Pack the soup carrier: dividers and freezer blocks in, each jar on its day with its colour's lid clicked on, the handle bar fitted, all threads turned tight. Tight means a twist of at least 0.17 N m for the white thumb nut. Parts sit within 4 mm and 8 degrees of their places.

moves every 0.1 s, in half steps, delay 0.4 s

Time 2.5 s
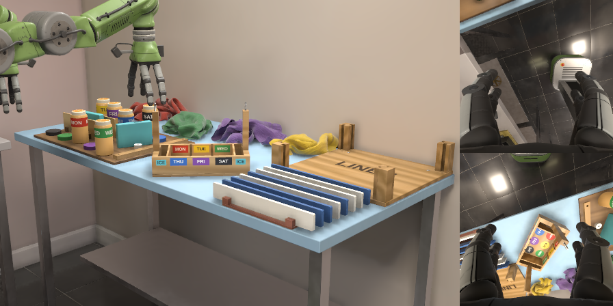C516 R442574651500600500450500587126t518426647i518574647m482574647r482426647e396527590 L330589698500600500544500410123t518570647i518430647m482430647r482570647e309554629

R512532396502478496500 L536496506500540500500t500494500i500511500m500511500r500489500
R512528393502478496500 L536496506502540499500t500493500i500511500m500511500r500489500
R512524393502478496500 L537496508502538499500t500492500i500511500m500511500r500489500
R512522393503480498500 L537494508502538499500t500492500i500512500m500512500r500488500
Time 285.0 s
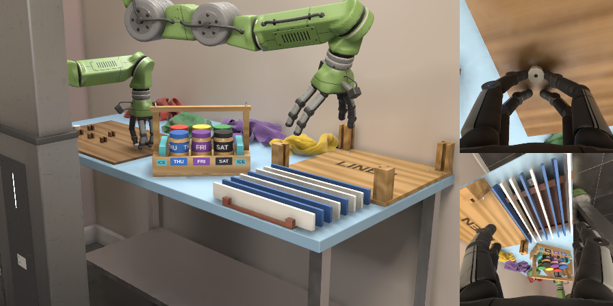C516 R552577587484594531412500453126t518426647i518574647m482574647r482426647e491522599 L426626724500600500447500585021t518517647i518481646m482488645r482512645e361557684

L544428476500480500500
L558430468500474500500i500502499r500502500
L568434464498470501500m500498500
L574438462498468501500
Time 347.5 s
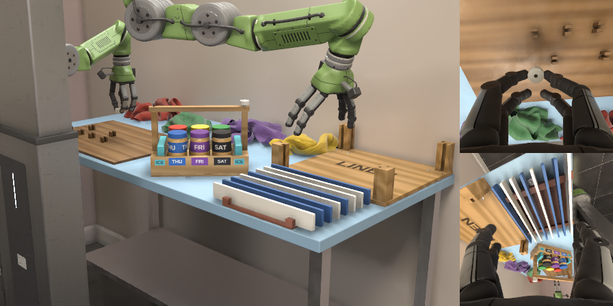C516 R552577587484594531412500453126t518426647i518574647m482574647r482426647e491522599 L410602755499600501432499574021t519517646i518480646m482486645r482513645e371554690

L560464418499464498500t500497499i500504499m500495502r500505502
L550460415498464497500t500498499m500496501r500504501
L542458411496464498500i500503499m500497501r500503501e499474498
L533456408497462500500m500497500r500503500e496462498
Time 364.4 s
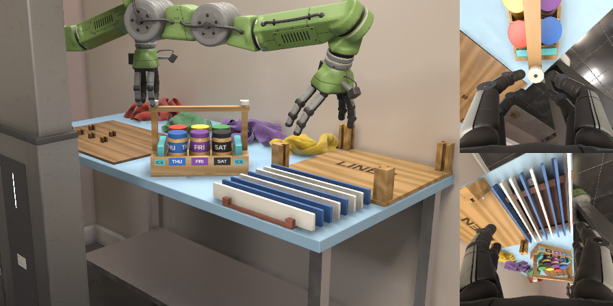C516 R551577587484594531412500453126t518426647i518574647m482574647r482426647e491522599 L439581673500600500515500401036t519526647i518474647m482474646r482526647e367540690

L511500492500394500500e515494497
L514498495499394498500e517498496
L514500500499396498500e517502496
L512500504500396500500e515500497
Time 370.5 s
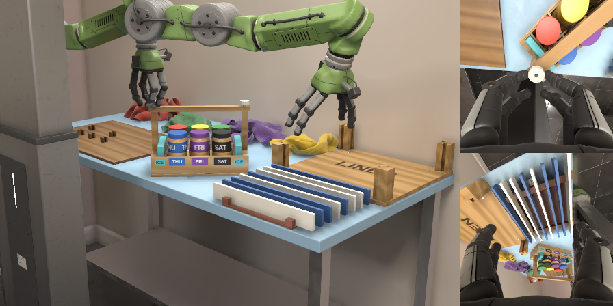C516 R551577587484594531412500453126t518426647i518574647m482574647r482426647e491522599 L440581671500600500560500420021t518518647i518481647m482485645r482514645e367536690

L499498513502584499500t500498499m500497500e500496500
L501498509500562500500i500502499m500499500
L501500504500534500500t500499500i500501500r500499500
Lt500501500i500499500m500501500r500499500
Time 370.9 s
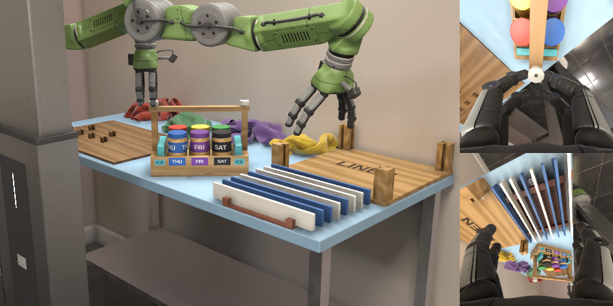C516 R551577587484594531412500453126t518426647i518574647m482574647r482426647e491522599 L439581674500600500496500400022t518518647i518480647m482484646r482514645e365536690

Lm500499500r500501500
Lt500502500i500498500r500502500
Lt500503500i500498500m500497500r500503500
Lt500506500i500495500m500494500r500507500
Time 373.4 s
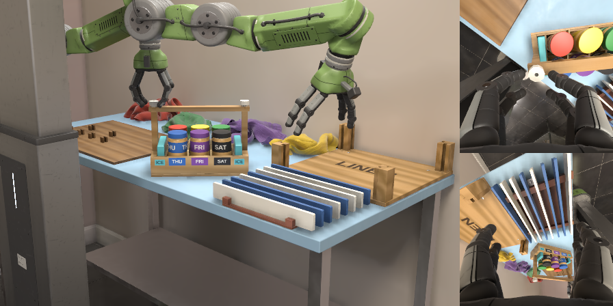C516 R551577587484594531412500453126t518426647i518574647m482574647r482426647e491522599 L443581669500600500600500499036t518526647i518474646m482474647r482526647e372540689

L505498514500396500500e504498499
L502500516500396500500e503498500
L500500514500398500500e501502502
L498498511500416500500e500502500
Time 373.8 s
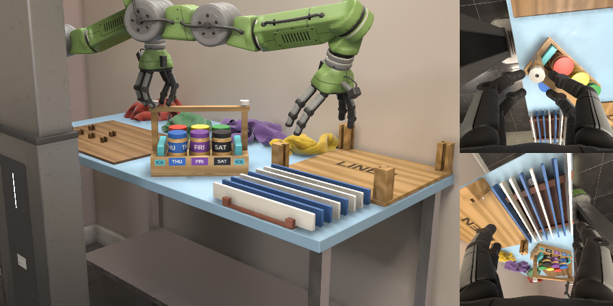C516 R552577587484594531412500453126t518426647i518574647m482574647r482426647e491522599 L447581671500600500571500570036t518526647i518474646m482474647r482526647e375540688

L497498510500442500500e498500501
L496500505502468499500e498498501
L497500502
hold
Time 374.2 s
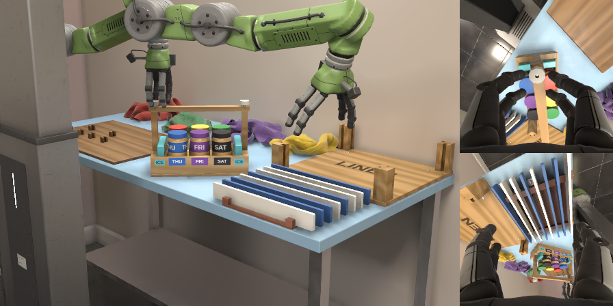C516 R551577587484594531412500453126t518426647i518574647m482574647r482426647e491522599 L448581674500600500502500600036t518526647i518474646m482474647r482526647e375540688

hold
hold
hold
hold
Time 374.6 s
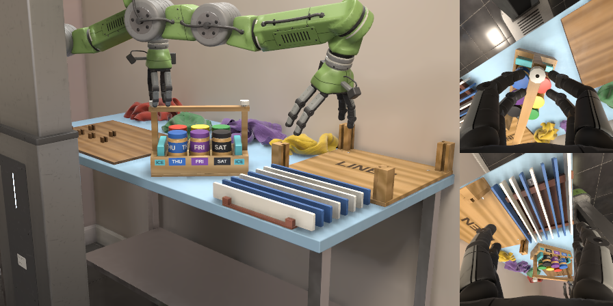C516 R551577587484594531412500453126t518426647i518574647m482574647r482426647e491522599 L448581675500600500473500596036t518526647i518474646m482474647r482526647e375540688

L498502501t500497500i500502500m500503500r500497500
Lt500491500i500508500m500509500r500491500
Lt500488500i500511500m500512500r500488500
Lt500496499i500504499m500505499r500495499
Lt500487494i500518493m500519492r500481492
Lt500475487i500533482m500532481r500468481
L496498498499502498500t500468481i500543472m500539472r500460472
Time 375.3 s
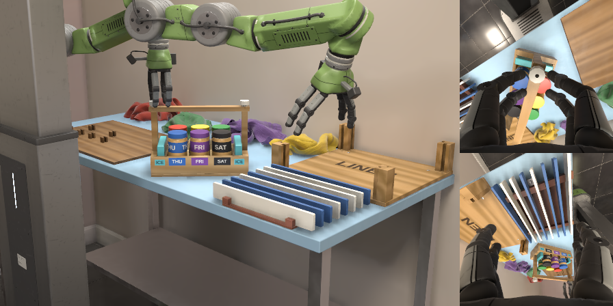C516 R551577587484594531412500453126t518426647i518574647m482574647r482426647e491522599 L448581675500600500474500596031t518523647i518476646m482477647r482523647e375540688

L498496497499514498500t500469482i500542473m500529479r500470479
L498496494500530500500t500467482i500543473m500530480r500470480
L497496492500546500500
L497496490500556500500t500468482i500543472
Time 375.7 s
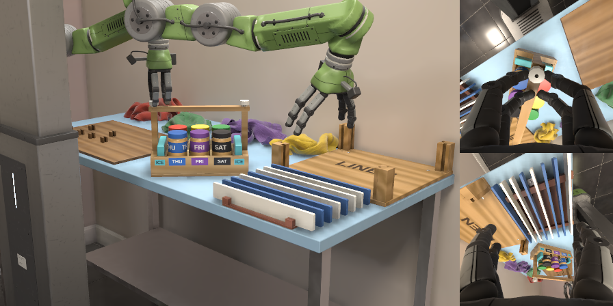C516 R552577587484594531412500453126t518426647i518574647m482574647r482426647e491522599 L448582675500600500474500597019t518518646i518483645m482495641r482505641e375540688

L496496491500552500500m500530479r500470479
L495496493500538500500
L497498495500520500500
Lt500471485i500541475m500528482r500472482
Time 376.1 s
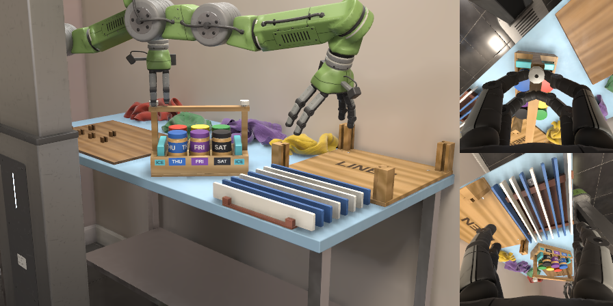C516 R552577587484594531412500453126t518426647i518574647m482574647r482426647e491522599 L448582674500600500500500600018t518517645i518483645m482495641r482505641e375539688

Lt500476489i500534482m500521488r500479488
Lt500473486i500538478m500525484r500475484
L496496498500502500500t500471485i500540476m500527482r500473482
L495496496500518500500
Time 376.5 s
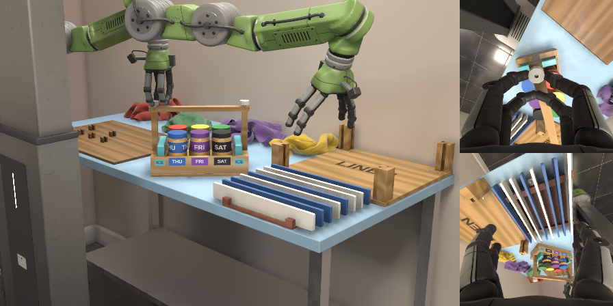C516 R552577587484594531412500453126t518426647i518574647m482574647r482426647e491522599 L448582673500600500523500597018t518517645i518483645m482495641r482505641e374538688

L495498493500536500500t501468482i500543472m500530478r500469478
L493498490500560500500
L490496490500574500500
L489496491500566500500
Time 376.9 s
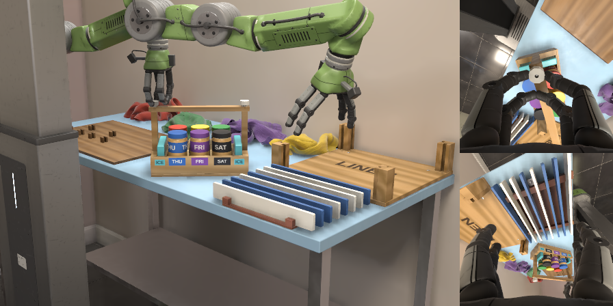C516 R552577587484594531412500453126t518426647i518574647m482574647r482426647e491522599 L448581673500600500529500596018t518517646i518483645m482495641r482505642e374538688

L491498494500548500500
L493498497500526500500
hold
Lt499470484i500540475m500528481r500472481
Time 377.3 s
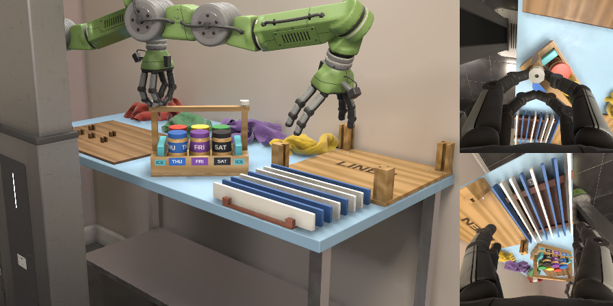C516 R552577587484594531412500453126t518426647i518574647m482574647r482426647e491522599 L447581671500600500570500572018t519517646i518483645m482495641r482505641e373536689

Lt499476489i500533482m500521488r500479488
Lt499482493i500525489m500513494r500487494
Lt500485494i500521491m500509496r500491496
L497496500
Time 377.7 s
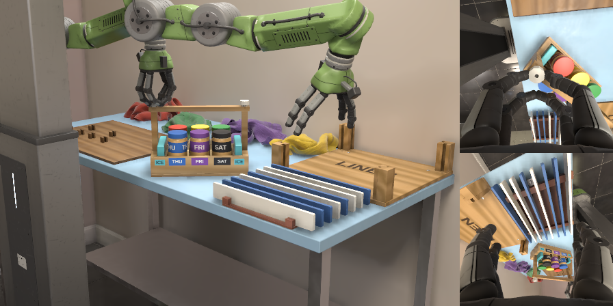C516 R551577587484594531412500453126t518426647i518574647m482574647r482426647e491522599 L446582670500600500578500563018t519517646i518483645m482495641r482505641e373535689

L494496499
hold
Lt500480492i500526488m500514492r500485492
Lt500477490i500530485m500519489r500481489
Lt500474487i500534481m500523486r500477486
L494496499500510500500t500470484i500539476m500528481r500472481
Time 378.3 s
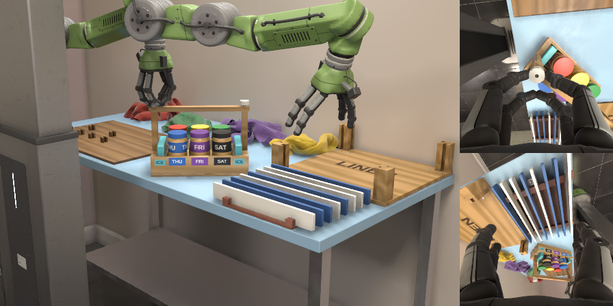C516 R552577587484594531412500453126t518426647i518574647m482574647r482426647e491522599 L446581670500600500577500563019t518518646i518483646m482495642r482506642e373535689

Re502498499 L493496497500528500500t500467481i500542472m500530478r500470478e504508499
L489496495500550500500t500468482i500541473m500529479r500470479
L487496495500570500500t500469483i500541474r500471480
L485496496503572500500m500528480
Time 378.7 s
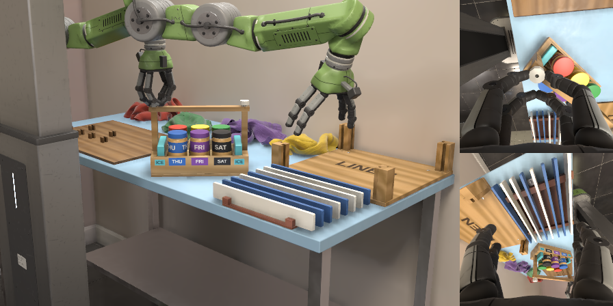C516 R552577587484594531412500453126t518426647i518574647m482574647r482426647e491522599 L446581670500600500578500563019t518518646i518483646m482495642r482505642e372535689

L486496498502558499500
L492496499500538500500
L494496499
hold
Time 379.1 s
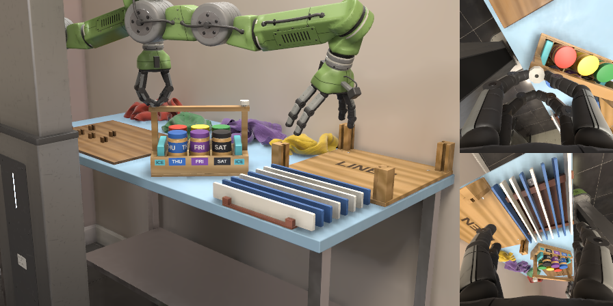C516 R552577587484594531412500453126t518426647i518574647m482574647r482426647e491522599 L445581670500600499596500526018t518517646i518483645m482495642r482505642e371535689

hold
L493496500500518500500
L490496500500540500500
L486496500502560499500
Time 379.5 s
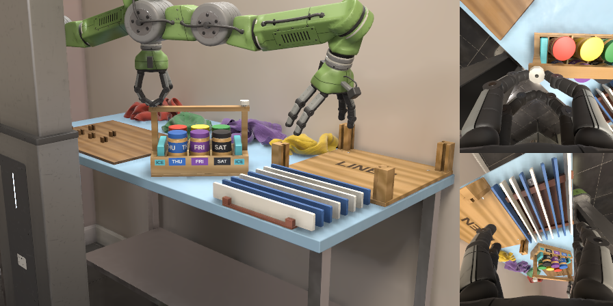C516 R551577587484594531412500453126t518426647i518574647m482574647r482426647e491522599 L444581670500600500600500503018t518517646i518483645m482495642r482505642e370533689

L485496503502574499500
L486496505500566500500
L490496503500548500500
L494496502502526499500
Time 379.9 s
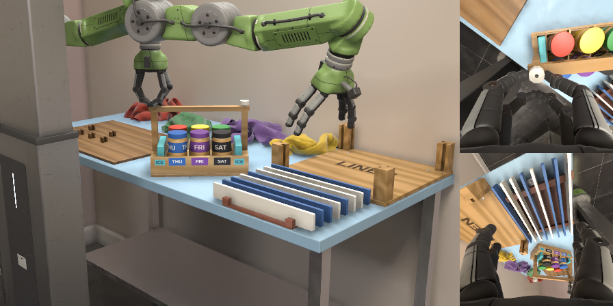C516 R552577587484594531412500453126t518426647i518574647m482574647r482426647e491522599 L442581670500600500597500477018t518517646i518483645m482495642r482505642e369532690

hold
hold
R497500500e502498499 L494500502500518500500t500472485i500538477m500526483r500474483e500510500
Re502502499 L491498504500540500500t500478490i500531484m500518489r500481489
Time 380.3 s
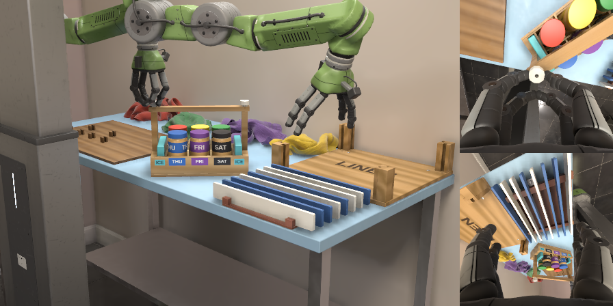C516 R552577587484594531412500453126t518426647i518574647m482574647r482426647e491522599 L441581670500600500582500443018t518517646i518483645m482495642r482505642e367531690

L490498507500560500500t500484494i500522490m500510495r500490495
L490500510500574500500t500485494i500520491m500508496r500491496
L491498509502568499500i500521491m500509496
L493498507502550499500t500485494
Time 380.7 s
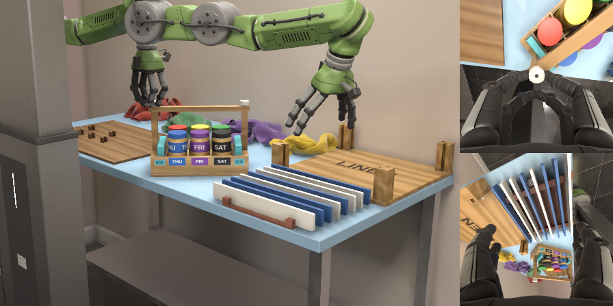C516 R552578587484594531412500453126t518426647i518574647m482574647r482426647e491522599 L440582671500600500576500435018t518517646i518483645m482495642r482505642e367531690

L495498503500526500500t500483493i500524489m500512494r500488494
L496500501500510500500t500480491i500528486m500516491r500484491
Lt499477489i500532483m500520488r500480488
L497498500t499474487i500536480m500524485r500476485
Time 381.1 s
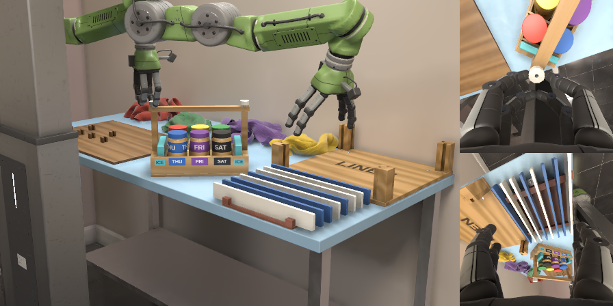C516 R551578587484594531412500453126t518426647i518574647m482574647r482426647e491522599 L439581673500600500534500406019t519518646i518482646m482494642r482506642e365531691

L497498500500502500500t499470484i500541474m500528480r500472480
Re502498499 L497498502500518500500t499469482i500543472m500530478r500470478e502512499
L495498506500538500500t499469483m500529479r500470479
L495498511500560500500r500471479
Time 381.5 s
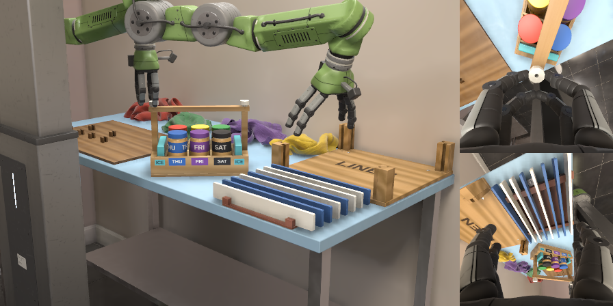C516 R552578587484594531412500453126t518426647i518574647m482574647r482426647e491522599 L439582673500600500530500405019t519517646i518483646m482495642r482505642e365531691

L496498512500576500500
L498498511499568498500
L499498508499550498500
L498498504502528499500
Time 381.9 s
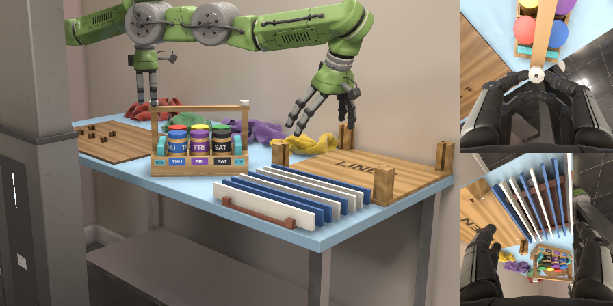C516 R552578587484594531412500453126t518426647i518574647m482574647r482426647e491522599 L439582674500600500511500401018t519517646i518483646m482495642r482505642e365532691

Li501544471m500530478r500470478
hold
hold
hold
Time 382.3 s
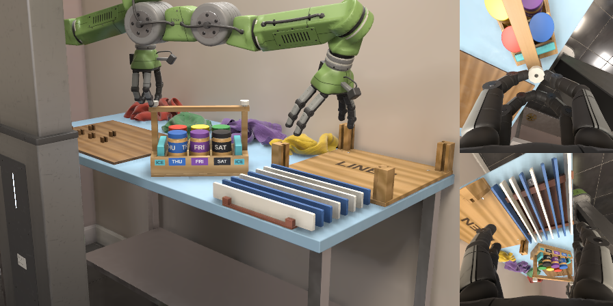C516 R551578587484594531412500453126t518426647i518574647m482574647r482426647e491522599 L439582676500600500468500405019t519517646i518482646m482495642r482505642e364532690

hold
L497496500
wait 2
Lt499483493i501525489m500517491r500483491
Lt500499500i500501500m500501500r500499500
Lt500501500i500499500m500499500r500501500
Lt500501500i500499500m500499500r500501500
Lt500502499i500499499m500499499r500501499
Lt500502499i500499499m500498499r500502499
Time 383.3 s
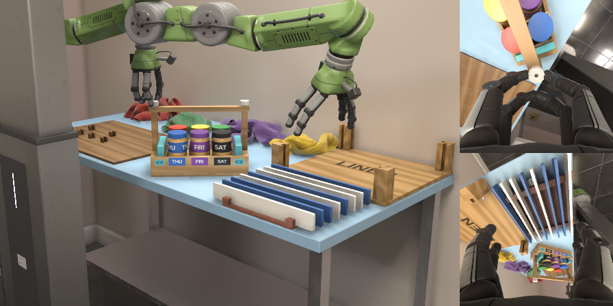C516 R552578587484594531412500453126t518426647i518574647m482574647r482426647e491522599 L439581676500600500468500405019t519517646i518482646m482495642r482505642e364532691

Lt499508500i500493500m500487502r500513502
Lt499507500i500492500m500485503r500515503
Lt499504501i500494501m500485504r500514504
Li500499500r500509502
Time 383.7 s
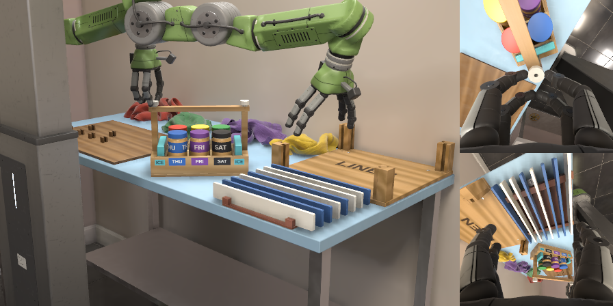C516 R552578587484594531412500453126t518426647i518574647m482574647r482426647e491522599 L439581676500600500467500406026t519520646i518479646m482492642r482508642e364531691

Lm500495501
Li500502500m500497501r500503501
hold
hold
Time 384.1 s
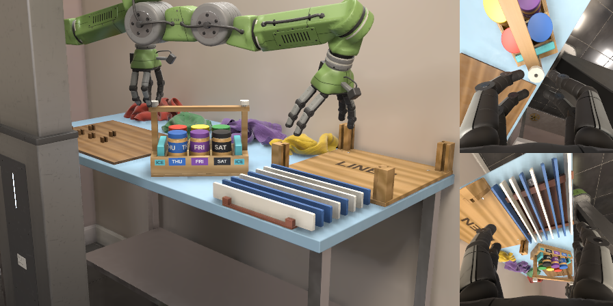C516 R552578587484594531412500453126t518426647i518574647m482574647r482426647e491522599 L439581675500600500467500406038t518526647i518472646m482477646r482523646e364531691

L496498498500484500500
L497496495500466500500
L497498492500444500500
L496500488500428500500
L496498488499422498500
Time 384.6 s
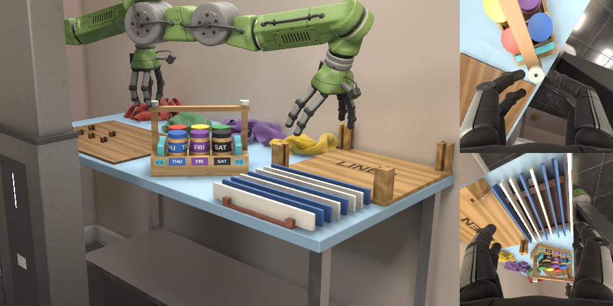C516 R552578587484594531412500453126t518426647i518574647m482574647r482426647e491522599 L439581675500600500468500405036t518526647i518474646m482474647r482526647e364531691

L499498488499424498500
L500500490500438500500
L500502493500456500500t500497500i500502500m500503500r500497500
L499502496500476500500t500491500i500508500m500509500r500491500
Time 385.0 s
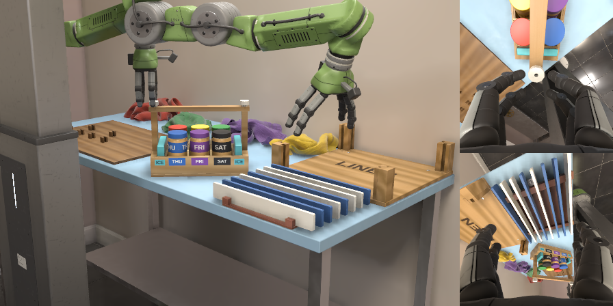C516 R552578587484594531412500453126t518426647i518574647m482574647r482426647e491522599 L439581673500600500520500402036t518526647i518474646m482474647r482526647e365535691

Lt500488500i500512500m500512500r500488500
Lt500496499i500506499m500506499r500494499
Lt500486494i500520492m500520492r500480492
Lt500475486i500536480m500533480r500467480
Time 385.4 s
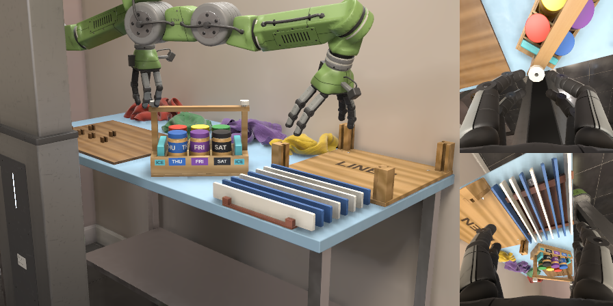C516 R552578587484594531412500453126t518426647i518574647m482574647r482426647e491522599 L439581671500600500552500415031t518523647i518476646m482477647r482523647e367537690

L496498501500504500500t500468481i500544471m500539473r500461473
L495498503500520500500m500529479r500470479
L495498506500540500500t500467481i500544471m500530479r500470479
L493496507500550500500t500468482m500530480
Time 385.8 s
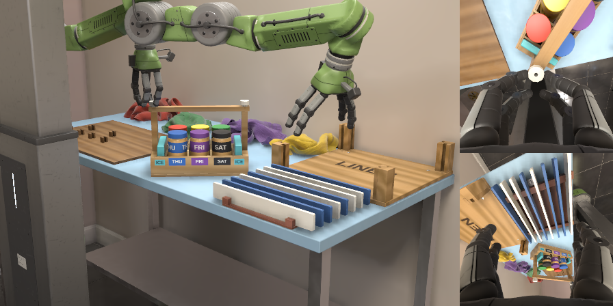C516 R552578587484594531412500453126t518426647i518574647m482574647r482426647e491522599 L439581671500600500552500415020t518517646i518481646m482491643r482509643e367537690

R496498501 L496498508499548498500t499468482
L502498506500530497500
L503496505502512499500
hold
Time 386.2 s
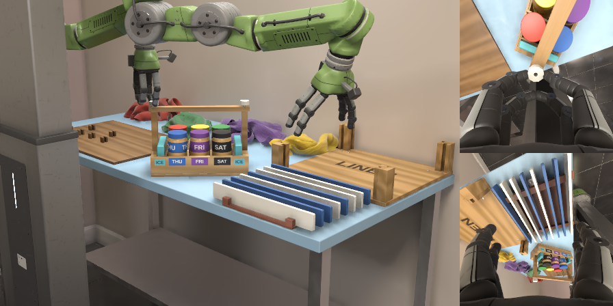C516 R551578587484594531412500453126t518426647i518574647m482574647r482426647e491522599 L438581672499600500530500405016t518515645i518482645m482495641r482505641e365536690

hold
Lt500478489i500535481m500523486r500476486
Lt500492497i500513495m500509496r500491496
Lt500501500i500500501m500500501r500501500
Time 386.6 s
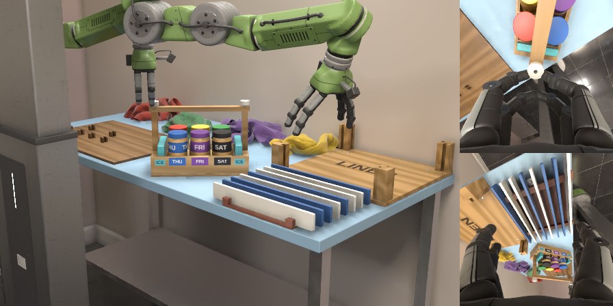C516 R551578587484594531412500453126t518426647i518574647m482574647r482426647e491522599 L437581673499600500517500402015t518514645i518483645m482495641r482505641e365535691

L506498501t500501500i500499500m500499500
Lt500501499i500499499m500499499r500501499e506528498
Lt500502499i500499499m500498499r500501499
Lt500506500i500497499m500492501r500507501e503524498
L498498501t500510501i500494500m500486503r500513503
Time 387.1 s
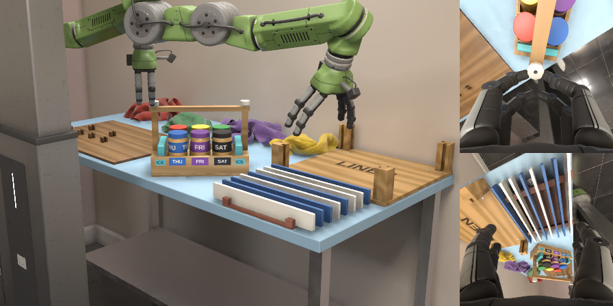C516 R551578587484594531412500453126t518426647i518574647m482574647r482426647e491522599 L438581673499600500517500402020t518516645i518480647m482494642r482507642e365535691

Li500493500m500485504r500515504
Lt500504501i500496500m500488503r500512503
Li500500501m500493502r500507502
Lm500496502r500504502
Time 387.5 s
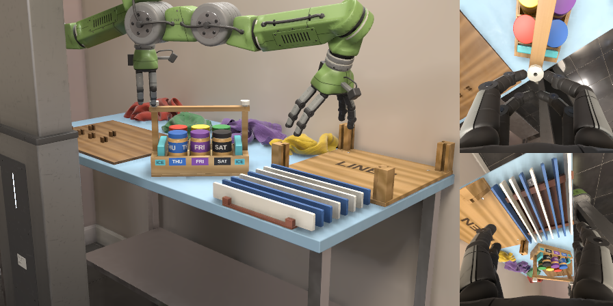C516 R552578587484594531412500453126t518426647i518574647m482574647r482426647e491522599 L439581673500600500517500401027t518520645i518477646m482490642r482511642e366536690

hold
Li500501500
Lm500499500
L497498500
